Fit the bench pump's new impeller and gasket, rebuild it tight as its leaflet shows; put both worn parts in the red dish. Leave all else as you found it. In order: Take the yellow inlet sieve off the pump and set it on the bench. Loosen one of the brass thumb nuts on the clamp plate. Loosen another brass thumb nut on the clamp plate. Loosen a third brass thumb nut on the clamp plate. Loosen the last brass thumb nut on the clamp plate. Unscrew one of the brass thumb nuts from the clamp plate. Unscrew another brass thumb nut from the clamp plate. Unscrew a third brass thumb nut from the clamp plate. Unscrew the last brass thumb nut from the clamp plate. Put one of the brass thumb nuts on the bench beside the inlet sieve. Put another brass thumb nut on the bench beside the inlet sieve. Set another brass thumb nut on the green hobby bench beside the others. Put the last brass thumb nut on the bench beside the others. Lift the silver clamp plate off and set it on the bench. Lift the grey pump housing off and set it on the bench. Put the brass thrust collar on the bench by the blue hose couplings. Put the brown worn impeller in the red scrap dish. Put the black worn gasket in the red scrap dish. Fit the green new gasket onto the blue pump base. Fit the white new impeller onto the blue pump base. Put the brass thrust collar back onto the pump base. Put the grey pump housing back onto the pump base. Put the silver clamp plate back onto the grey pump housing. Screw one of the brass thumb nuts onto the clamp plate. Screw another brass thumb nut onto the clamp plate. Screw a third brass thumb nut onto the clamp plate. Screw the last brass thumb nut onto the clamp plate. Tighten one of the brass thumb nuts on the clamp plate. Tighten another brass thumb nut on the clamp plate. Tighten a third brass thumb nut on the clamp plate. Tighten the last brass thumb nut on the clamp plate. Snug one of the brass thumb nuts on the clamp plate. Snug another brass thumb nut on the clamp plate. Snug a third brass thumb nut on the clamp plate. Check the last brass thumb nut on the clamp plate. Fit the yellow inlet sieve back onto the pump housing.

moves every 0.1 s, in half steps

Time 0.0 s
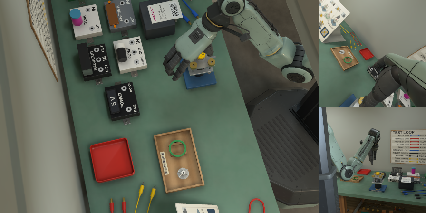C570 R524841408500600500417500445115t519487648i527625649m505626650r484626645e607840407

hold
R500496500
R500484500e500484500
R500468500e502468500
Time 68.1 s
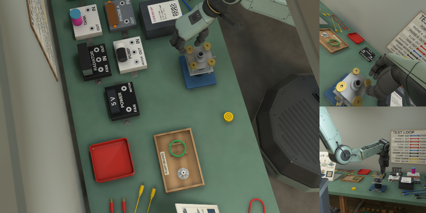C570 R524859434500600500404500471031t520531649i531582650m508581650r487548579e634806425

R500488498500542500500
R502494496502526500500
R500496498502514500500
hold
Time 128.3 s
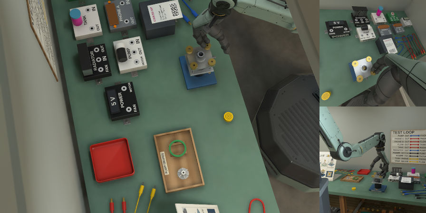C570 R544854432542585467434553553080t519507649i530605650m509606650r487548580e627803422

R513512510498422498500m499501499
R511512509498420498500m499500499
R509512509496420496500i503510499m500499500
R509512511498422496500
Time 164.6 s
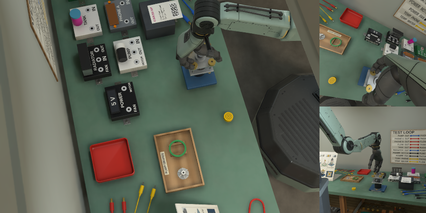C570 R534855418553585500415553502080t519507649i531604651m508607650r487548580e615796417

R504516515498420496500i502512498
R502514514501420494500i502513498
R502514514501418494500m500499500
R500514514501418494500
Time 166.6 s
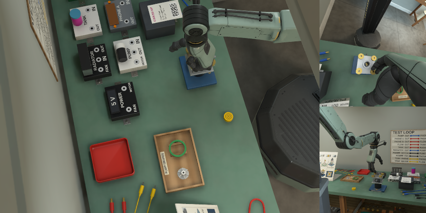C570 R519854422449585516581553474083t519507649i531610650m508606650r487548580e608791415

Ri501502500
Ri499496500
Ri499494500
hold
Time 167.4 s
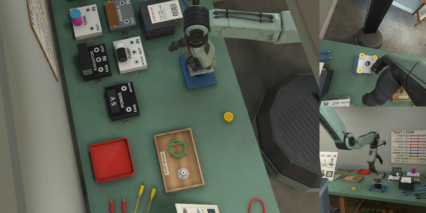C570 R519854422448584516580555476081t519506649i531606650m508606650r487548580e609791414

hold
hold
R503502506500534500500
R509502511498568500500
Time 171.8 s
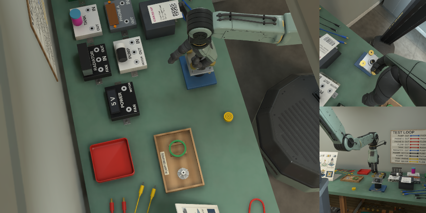C570 R519855418448584486581554521079t519506649i531603650m508605650r487548580e611793414

R502512486500432500500i500503500
R502512484498422502500i500504500
R506512485498420502500i500505500
R508512485498422502500m500501500
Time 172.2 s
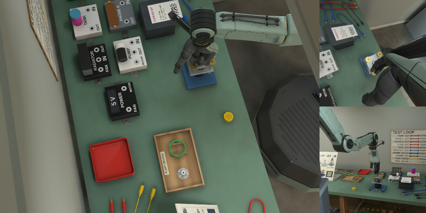C570 R521855414463584461559554561078t519506649i530602650m508605650r487548580e613795414

R510512485498422502500i500506500
R511512489498422502500i501507500m500502500
R515512492498424502500i501507500
R515512492498424502500i501508500
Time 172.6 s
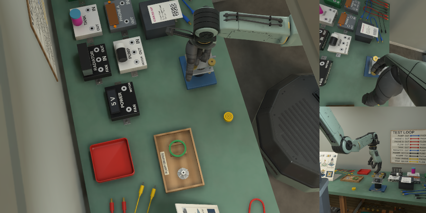C570 R524855411486584448521554582078t519507649i530603650m508604650r487548580e615796414

R517512496498424500500i501508500m500503500
R516512498496424500500i502509500
R516512498496424500500
R518512500498424500500
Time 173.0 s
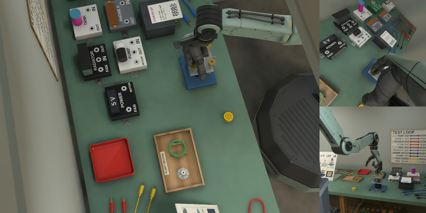C570 R529855411520585450468553578079t519507649i530604650m508606650r487548580e617797415

R516512504498424498500i503509499
R515512506496424498500i503510499
R515512508496422498500
R513512510498422498500m500500501
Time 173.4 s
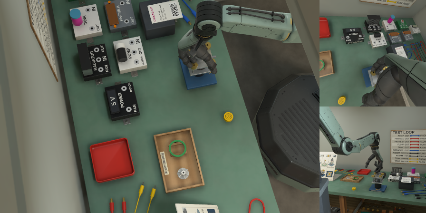C570 R533855414543585469430553548080t519507649i531605650m508607650r487548580e617797416

R513514510498422498500i502510500
R511512509498420496500m500499500
R509514511498420496500
R506514515498422496500
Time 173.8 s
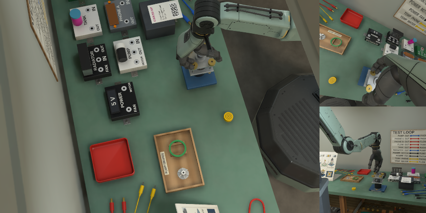C570 R534855418553585499415553502080t519507649i530605650m508606650r487548580e615796417

R504514515498420496500i503511499
R502514514501420494500
R502514514501420494500
R500514514500418496500
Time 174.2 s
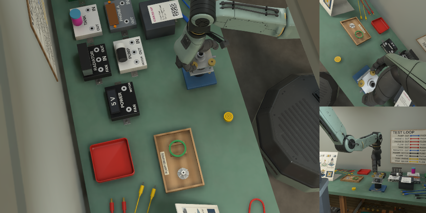C570 R533854422544585529429553454080t519507649i531605650m508605650r487548580e612794418

R496514514502418496500
R494514513502418496500i501510499
R493516511502418496500
R493516511504420496500
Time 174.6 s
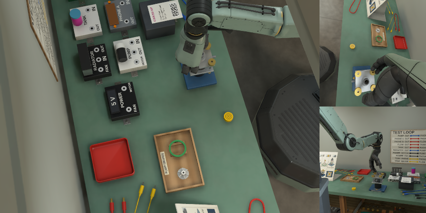C570 R530854425518585549468552421080t519507649i531606650m508605650r487548580e610792418

R491516509504420496500i501509499
R489516507504418496500
R487516507506418497500i501508499
R485516504506420499500
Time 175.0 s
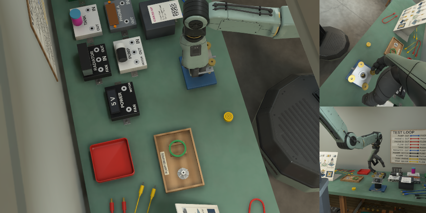C570 R526854426490585552513552416081t519507649i531607650m508605650r487548580e608790417

R486516500506420501500i501507499
R486516498506418501500i501506500
R486516496506418501500i501505500
R487516494504420500500
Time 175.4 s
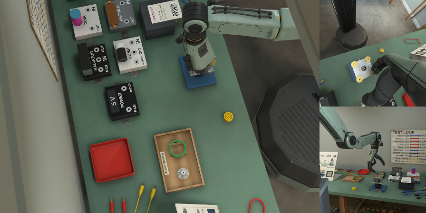C570 R522854424459585534563553444081t519507649i531608649m508605650r487548580e607790416

R487516492504420502500i501504500
R489508495504440504500
R494498499504472504500i501504500
R496496502i502502500
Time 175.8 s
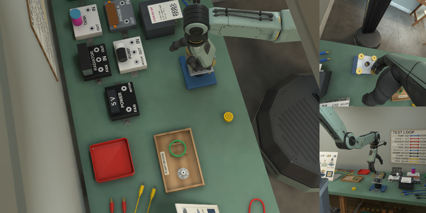C570 R520854422449585515580553473082t519507649i531609650m508605650r487548580e608791415

R498498500
Ri500498501
R502498498i499496501
Ri499495500
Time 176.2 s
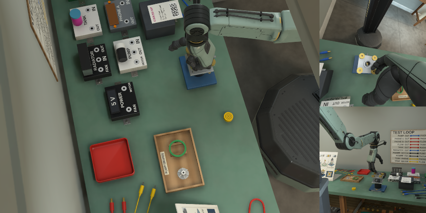C570 R519853422448584516580555475082t519506649i532609650m508605650r487548580e609791415

R502502504500520500500
R505504509500554500500
R509502511500574500500
R513502512500578500500
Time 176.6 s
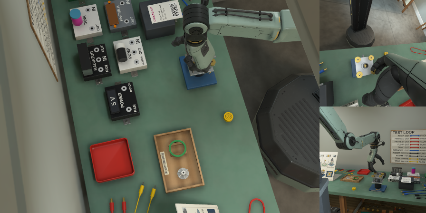C570 R521854424456584533567555449080t519506649i531606650m508605650r487548580e608791415

R513500510500578500500
R513500508500578500500
R515500506500578500500
R516500502498578500500
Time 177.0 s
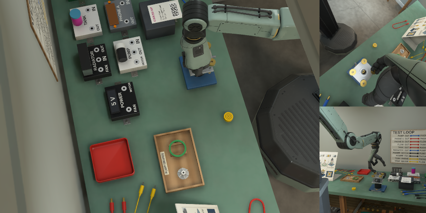C570 R525854427483584552525555420080t519506649i531606650m508605650r487548580e608791416

R516500500498578500500
R516500498500578500500
R515500496500578500500
R515500494500578500500
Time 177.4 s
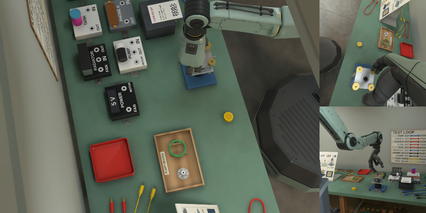C570 R530854426516584552475554420080t519506649i531606650m508605650r487548580e609792417

R513500491500578500500
R511500489500578500500
R510500487500578500500
R508500485500578500500
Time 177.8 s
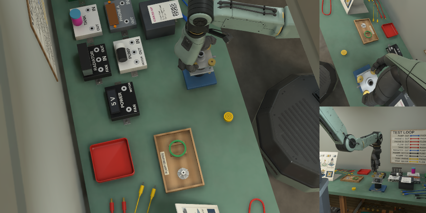C570 R534854423543584533434554448080t519506649i531606650m508605650r487548580e612794418

R506500485500578500500
R506500485500578500500
R502500484500578500500
R498502484500576500500
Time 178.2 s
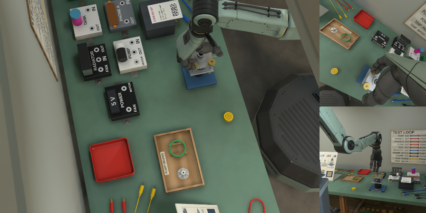C570 R535854419554584507417554489080t519506649i531606650m508605650r487548580e615796417

R496500485500574500500
R493500487500576500500
R491500487500576500500
R491500487500574500500
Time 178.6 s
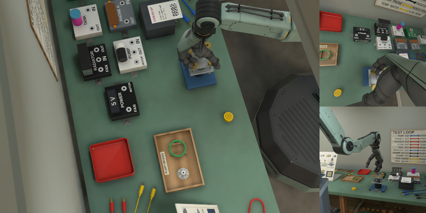C570 R533854414546584472428554543080t519506649i531606650m508605650r487548580e617797417

R491500489500574500500
R489500491500574498500
R487500492500574498500
R484500496500572500500
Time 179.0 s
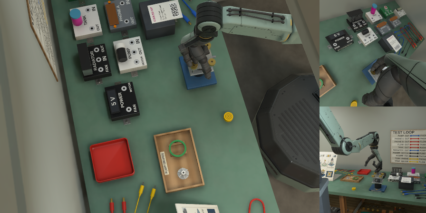C570 R530854411524584451464555575080t519506649i531606650m508605650r487548580e617797415

R486500498500572500500
R486500500500574500500
R486500502500574500500
R486500502500572500500
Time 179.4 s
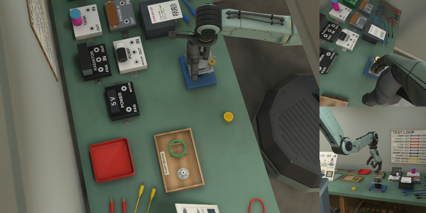C570 R526854411497584445504555584080t519506649i531606650m508605650r487548580e616797415

R485500504500572498500
R487500507500574498500
R489500511500576500500
R491500511500576500500
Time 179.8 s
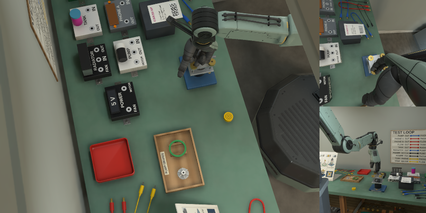C570 R521854413465584458554555564080t519506649i531606650m508605650r487548580e614795414

R492498513500576500500
R494500515500574500500
R494500513500572500500
R497508508500546498500
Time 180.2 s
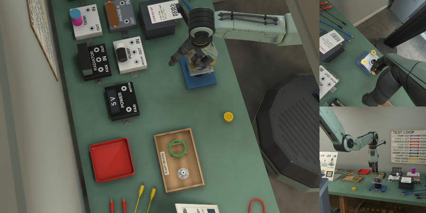C570 R519854417447583484580555524080t519506649i531606650m508605650r487548580e611793414

R500516502500512498500
R502514496500472500500
R503512488500440502500
R502510486500424502500i500504501m500502500
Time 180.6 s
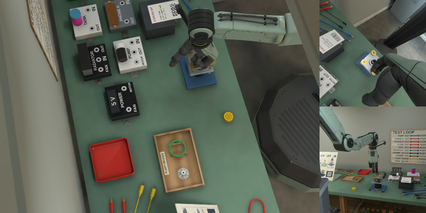C570 R520855416451584477576554536078t519506649i531602650m508604650r487548580e612794414

R504510484500420502500i500505501
R508510487498422502500i500506500
R510512487498422502500i501507500m500502500
R512512487498422502500
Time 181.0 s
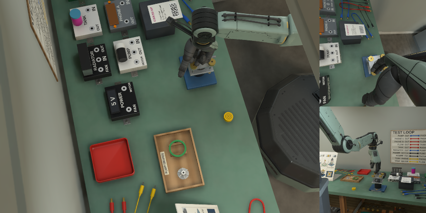C570 R522855413473584454543554573078t519507649i530602650m508605650r487548580e614796414

R513512489498424502500i502508500
R513512491498424500500
R515512496498424500500i502508500m501503501
R516512498498424500500i502509500
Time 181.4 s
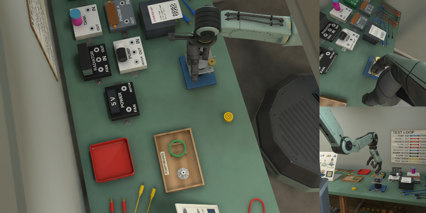C570 R526855411502585447497553584079t519507649i530603650m508606650r487548580e616797414

R516512498496424500500m501501500
R516512500496424500500i502510499
R516514502496422500500m500501500
R516514504496424500500m499500500
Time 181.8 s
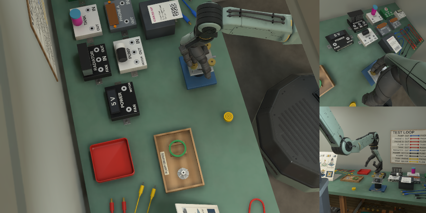C570 R531854412531585456451553569079t519507649i530604650m509606650r487548580e617797416

R513512506498424498500i503510499
R513512508498422498500
R513514510496420498500i503510499
R511512511498420496500m500499500
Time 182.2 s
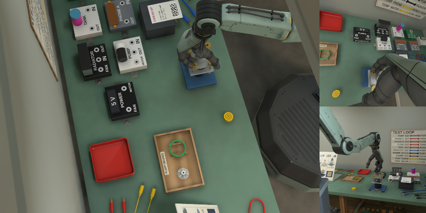C570 R534854416549585481421553531080t519507649i530604650m508606650r487548580e616797417

R509512511498422496500
R509514513498422496500i503510500
R507514513498420496500
R504514515498420496500i503511500
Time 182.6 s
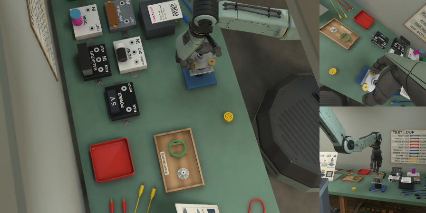C570 R534854420551585512417553482080t519507649i531605650m508606650r487548580e614795418

R502514514500418496500
R500514514500418496500
R496514514503418494500
R494516513503420494500
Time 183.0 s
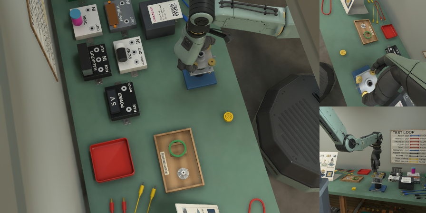C570 R532854424535585539442553438080t519507649i532606650m508606650r487548580e611793418

R495516511503420494500i501510499
R493516509502418496500
R491516509504418496500
R491516507504420496500
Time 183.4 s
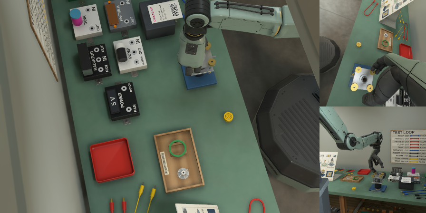C570 R528854426506585552488553416080t519507649i531607650m508606650r487548580e609791417

R489516505504420496500
R487516505504418498500i501509499
R488516503506418499500i501508498
R486516498506420501500
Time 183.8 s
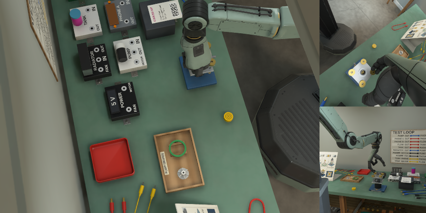C570 R524854426474585546539553424081t519507649i530608650m508606650r487548580e607790416

R486516496506420501500
R487516494506418501500i502506500
R489516493504418502500
R489512493504430502500i502505501
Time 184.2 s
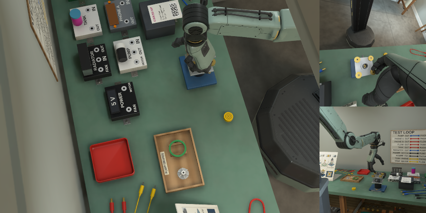C570 R521854422452585523575553461081t519507649i531608649m508606650r487548580e608791415

R492502497504460502500i502505501
R496496502i502504501
R498496504i502502500
Ri501500500
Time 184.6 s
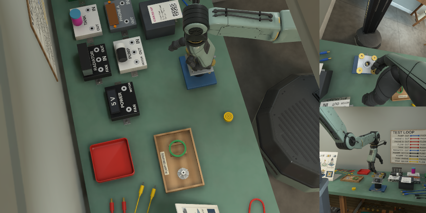C570 R519853422449584516580554474083t519507649i532612650m508606650r487548580e608791415

Ri499496500
R502500498i498495500
hold
Ri499497500
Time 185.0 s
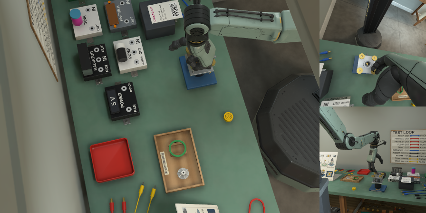C570 R519853422448584516580554475081t519506649i531607650m508606650r487548580e609791415

R504502504500524500500
R509502509500556500500
R509502511500574500500
R511502509500578500500
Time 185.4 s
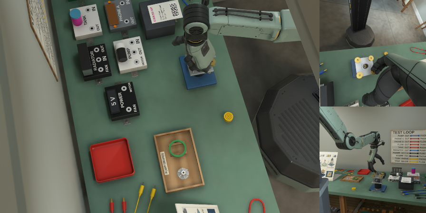C570 R521853424454584530570555454080t519506649i531606650m508606650r487548580e608791415

R513500510500578500500
R513500510500578500500
R513500506500578500500
R516500500500578500500
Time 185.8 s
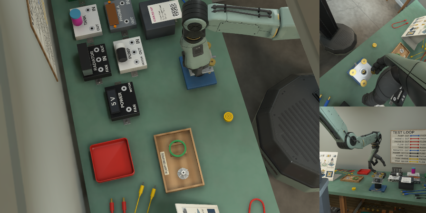C570 R525854427484584552524555420080t519506649i531605650m508606650r487548580e608790416

R516500498498578500500
R516500498498578500500
R515500496500578500500
R515500494500578500500
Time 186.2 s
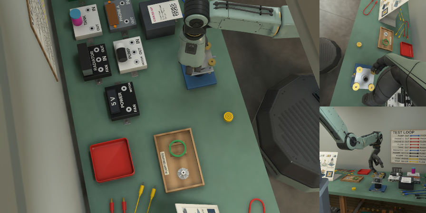C570 R530853426517584552474554420080t519506649i531605650m508606650r487548580e609792417

R513500491500578500500
R511500489500578500500
R510500487500578500500
R508500487500578500500
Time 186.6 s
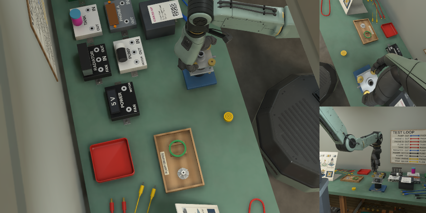C570 R534853423544584532433554449080t519506649i531605650m508606650r487548580e612794418

R506500485500578500500
R504500484500578500500
R502500484500578500500
R500502484500576500500
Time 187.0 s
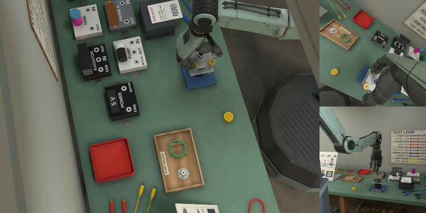C570 R535853418554584501416554497080t519506649i531605650m508606650r487548580e615796418

R496500485502574500500
R494500485500576500500
R491500487500576500500
R491500489500574498500
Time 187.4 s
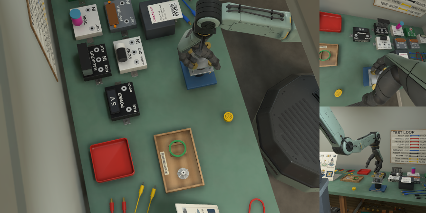C570 R533854414546584471428554544080t519506649i531605650m508606650r487548580e617797417

R489500491500574498500
R487500490500574500500
R487500492500572500500
R486500496500572500500
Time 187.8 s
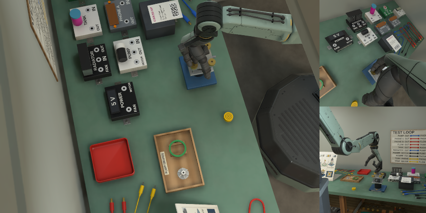C570 R530853411526584452459555573080t519506649i531605650m508606650r487548580e617798415

R486500498500574500500
R486500498500574500500
R486500502500572500500
R485500504500572498500
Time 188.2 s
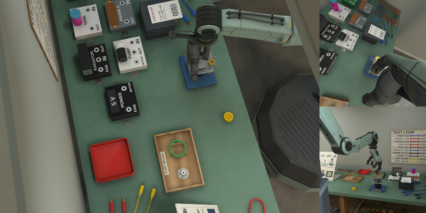C570 R525853411492584446510555583080t519506649i531605650m508606650r487548580e616797414

R487500505500574498500
R487500507500574500500
R489500511500574500500
R491500511500576500500
